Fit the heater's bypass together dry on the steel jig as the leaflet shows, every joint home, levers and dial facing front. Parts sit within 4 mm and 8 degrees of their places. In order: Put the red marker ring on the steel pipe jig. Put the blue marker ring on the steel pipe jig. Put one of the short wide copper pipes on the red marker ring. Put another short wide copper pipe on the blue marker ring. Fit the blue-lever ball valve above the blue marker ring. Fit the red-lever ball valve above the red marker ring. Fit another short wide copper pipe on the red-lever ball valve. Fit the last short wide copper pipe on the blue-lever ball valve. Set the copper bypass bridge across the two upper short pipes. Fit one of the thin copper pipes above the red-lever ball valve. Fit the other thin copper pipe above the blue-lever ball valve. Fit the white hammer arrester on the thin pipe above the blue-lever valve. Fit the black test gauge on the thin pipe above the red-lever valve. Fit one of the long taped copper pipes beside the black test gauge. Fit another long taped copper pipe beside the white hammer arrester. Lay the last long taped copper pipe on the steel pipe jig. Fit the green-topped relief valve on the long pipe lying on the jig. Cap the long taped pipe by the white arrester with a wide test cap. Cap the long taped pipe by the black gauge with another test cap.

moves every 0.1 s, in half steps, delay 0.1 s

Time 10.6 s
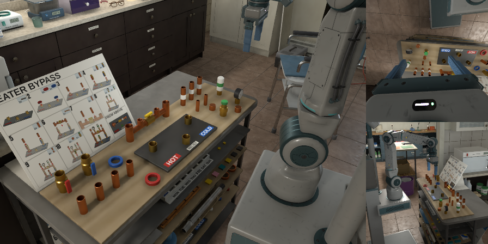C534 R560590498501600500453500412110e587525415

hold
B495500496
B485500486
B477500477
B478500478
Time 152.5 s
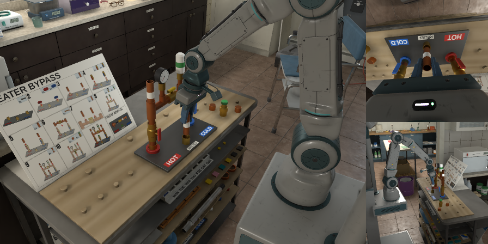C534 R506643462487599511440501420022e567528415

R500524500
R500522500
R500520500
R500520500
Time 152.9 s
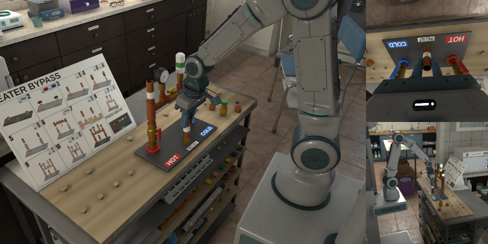C534 R506647462487599511440501420022e564529416

R500518500
R500514500
hold
hold
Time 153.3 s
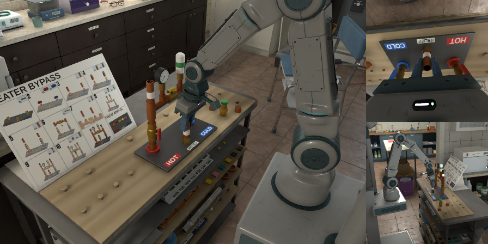C534 R506650462487599511440501420022e562529417

R500504500500500500512
hold
hold
hold
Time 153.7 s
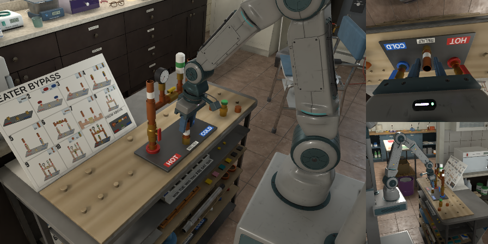C534 R505650462487599511440501420034e562529417

R503496501
R501478502
R501458502
R504448505
R512450513
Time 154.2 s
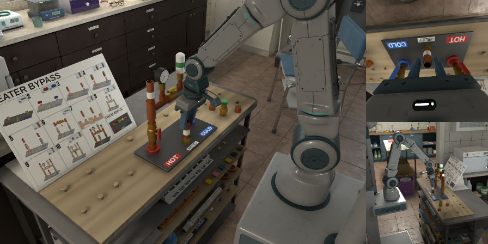C534 R506646462487599511440501420034e565528416

R524462533
R538478551500500500516
R552492569
R561500579
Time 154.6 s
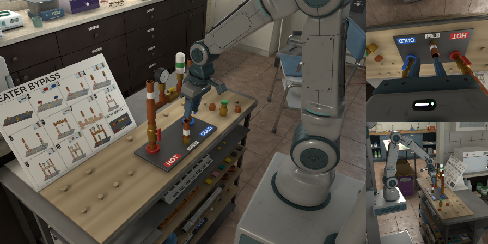C534 R512638470487599511440500420050e572527416

R566504581
R566508581
R564512582e481508532
R564516582
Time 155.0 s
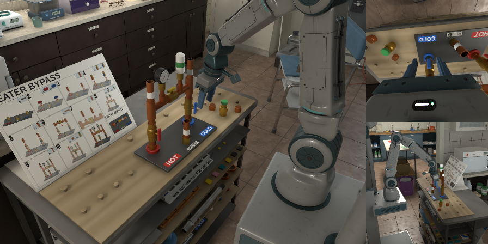C534 R524639484487599510440500420050e571528420

R563520580
R563522580
R556524572
R547526561
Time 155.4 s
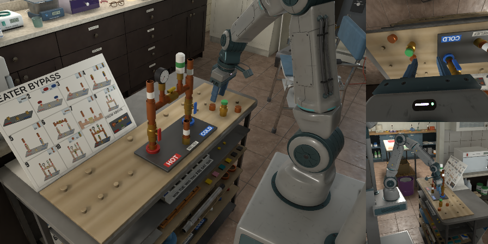C534 R537643501487599510440500420050e567530429

R532526541
R517526521
R505516507
R503506501
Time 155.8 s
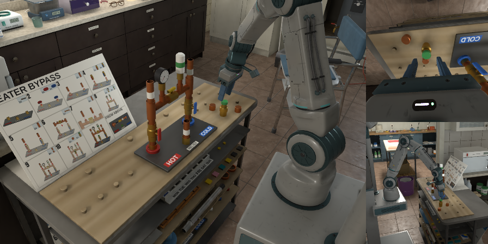C534 R544649511487599510440500420050e564534438

R502500499499500498500
hold
hold
hold
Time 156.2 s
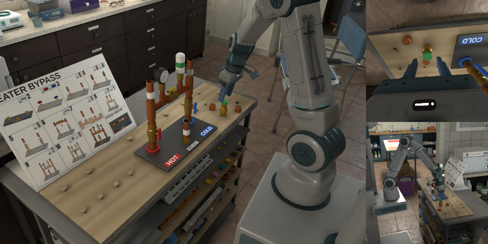C534 R544649511487599510440500420050e564534438

R500514500
R497530499
R498544501
R500550500501500502500
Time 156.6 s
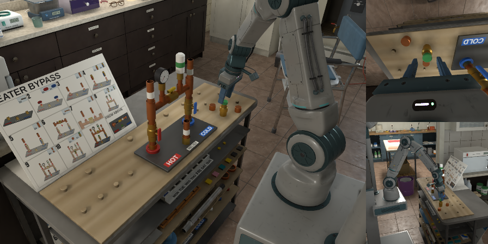C534 R544653510488599510440500420050e563536441

R502548499
R502538499
R498524501
R500512500
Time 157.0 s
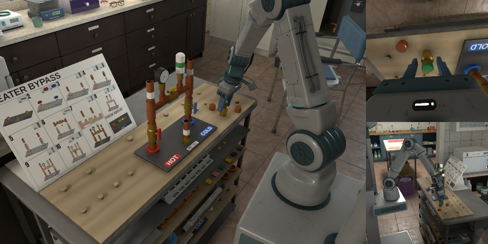C534 R544662510487599510440500420050e561538447

R500504500
hold
hold
R500500500500500500460
R500500500500500500460
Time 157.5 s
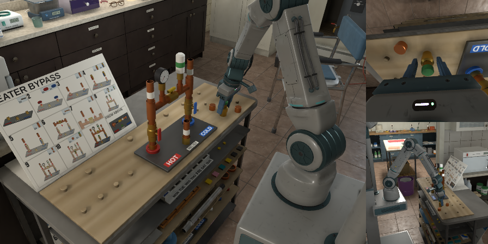C534 R544663510487599510440500420050e561539447

R500500500500500500462
hold
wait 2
R499484498
R496466495
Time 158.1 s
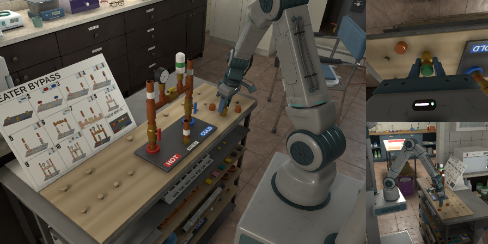C534 R544662510487599510440500420032e561538446

R488450486
R477444470
R463438452
R453434439
